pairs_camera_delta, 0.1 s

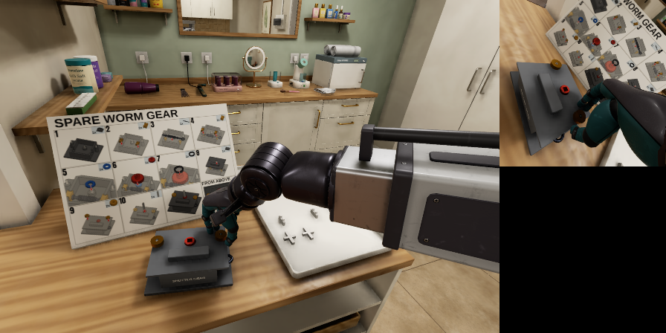R -63 144 528, -2 87 50, -69 -37 62, 37, tips 14 21 122, 24 73 123, 6 73 123, -9 31 76, -18 32 66. Base. Camera 1297, 4 -87 -50

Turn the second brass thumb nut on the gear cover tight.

position x=+0 y=-1 z=+1 rotation rx=+0.5 ry=-21.7 rz=-11.4 grip=+1 thumb thumb_x=+0 thumb_y=-1 thumb_z=+0 index index_x=+0 index_y=+0 index_z=+0 middle middle_x=+0 middle_y=+0 middle_z=+0 ring ring_x=+0 ring_y=+1 ring_z=+1 little little_x=+0 little_y=+1 little_z=+5
